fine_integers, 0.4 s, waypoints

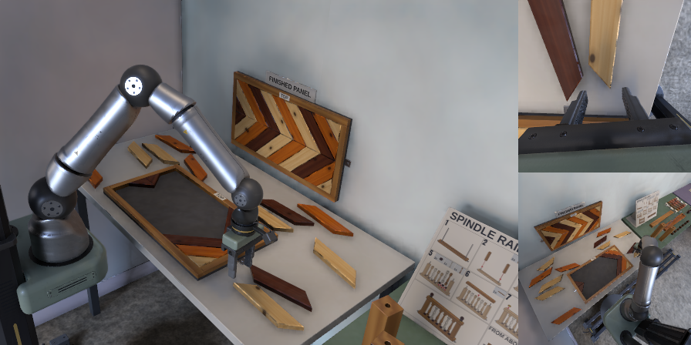R 348 -392 56, -4 0 -100, -99 -13 4, 53. Base. Camera -322 -1102 888, 62 62 -49, 73 -68 6
34842,-39172,5578,23442,-20509,-460,5325,0,0,0

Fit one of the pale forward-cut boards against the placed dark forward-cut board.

35144,-45852,3555,21650,-22812,-10,5325,0,1,0
